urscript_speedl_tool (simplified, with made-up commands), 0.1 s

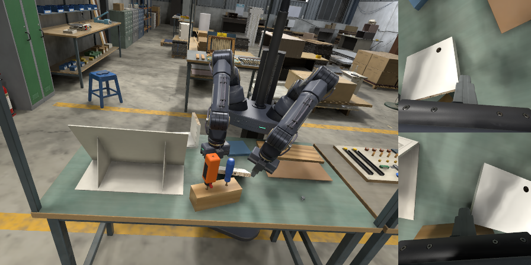R 125 604 772, 4 100 0, 93 -3 38, 0. L 299 606 760, -14 95 27, 86 25 -45, 0. Base. Camera 682, 5 49 87, 99 -11 0

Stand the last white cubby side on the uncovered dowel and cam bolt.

right: speedl(in_tool([0.012, 0.008, -0.065, 0.09, -0.05, 0.04]), a=5)
right: rq_move(255)
left: speedl(in_tool([0.019, -0.022, -0.056, -0.03, -0.08, 0.01]), a=5)
left: rq_move(255)
set_base([0.000, 0.000, 0.00])
